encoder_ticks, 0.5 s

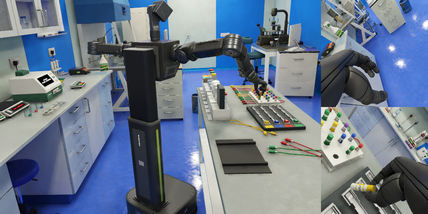R joints 18 104 -52 113 35 -42 87, 398 -547 110, 2 -11 -99, 81 -58 8, 3, tips 13 28 104, 13 50 105, 5 37 55, -9 35 49, -18 35 44. L joints 78 126 -87 133 56 -62 66, 281 532 204, 0 0 -100, -67 -74 0, 36, tips 13 -15 105, 20 -64 105, 6 -64 105, -8 -34 55, -18 -33 50. Torso joints 815. Base. Camera -1221 -1184 614, 69 64 -32, 66 -75 -6
2251,3229,1459,3332,2446,1569,3041,3,13,28,104,13,50,105,5,37,55,-9,35,49,-18,35,44,2941,3480,1057,3562,2689,1341,2800,36,13,-15,105,20,-64,105,6,-64,105,-8,-34,55,-18,-33,50,815,0,0,2048

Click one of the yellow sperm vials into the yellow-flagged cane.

2553,3388,1002,3331,2204,1906,3433,0,14,34,102,14,44,103,5,37,54,-9,36,48,-17,34,44,2941,3480,1057,3562,2689,1341,2800,36,13,-15,105,20,-64,105,6,-64,105,-8,-34,55,-18,-33,50,815,0,0,2048
